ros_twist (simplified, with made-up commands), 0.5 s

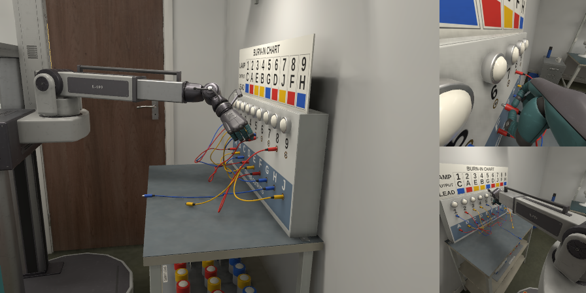R 740 -404 222, 56 -4 -83, -6 -100 1, 0, tips 17 38 104, 20 57 103, 7 32 69, -8 29 63, -17 31 56. Base. Camera 330 -1456 469, 26 94 -23, 96 -26 2

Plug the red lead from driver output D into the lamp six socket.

twist: {linear: {x: -0.004, y: -0.001, z: 0.002}, angular: {x: -0.02, y: -0.07, z: 0.01}}
gripper: {position: 0.000}
thumb: {thumb_x: 0.000, thumb_y: -0.002, thumb_z: 0.002}
index: {index_x: 0.000, index_y: 0.002, index_z: 0.002}
middle: {middle_x: 0.000, middle_y: 0.002, middle_z: 0.002}
ring: {ring_x: 0.000, ring_y: 0.000, ring_z: 0.000}
little: {little_x: 0.000, little_y: 0.000, little_z: 0.000}
cmd_vel: {linear: {x: 0.000, y: 0.000}, angular: {z: 0.000}}
